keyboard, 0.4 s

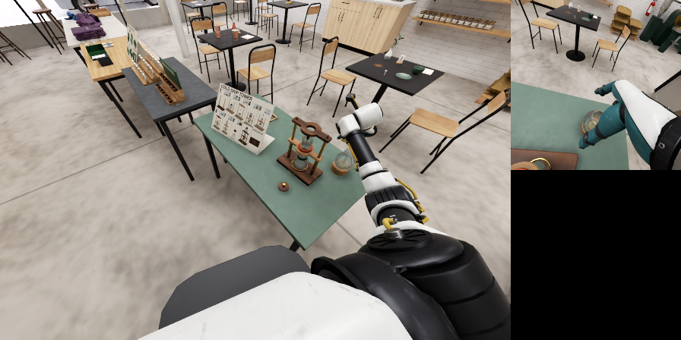R 435 523 617, -16 93 32, 89 0 45, 96, tips 15 -12 123, 24 102 126, 6 107 126, -10 41 66, -21 39 60. Base. Camera 781, 0 79 61, 100 0 0

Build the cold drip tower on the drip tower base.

> d40 f53 s13 i5 e1 j2
